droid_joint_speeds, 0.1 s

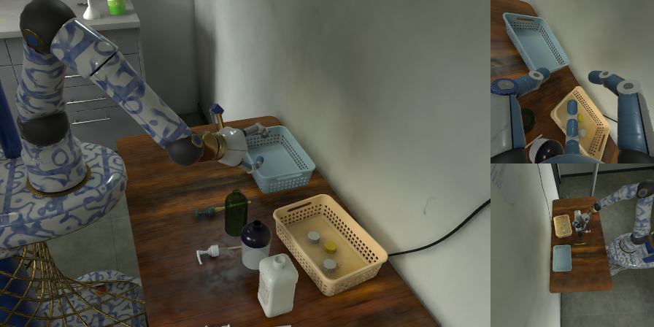R joints 70 28 30 116 76 50 -54, 542 -171 268, 78 46 -43, 57 -81 16, 61, tips 0 -45 147, 30 18 147, -30 18 147. Torso joints 507. Camera 216 -1000 864, 28 76 -59, 95 -32 3

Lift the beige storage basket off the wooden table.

[-0.31, 0.28, 0.06, -0.26, 0.04, -0.94, 0.39, 0.64, 0.000, 0.033, 0.000, 0.000, 0.000, 0.000, 0.000, 0.000, 0.000, -0.001]
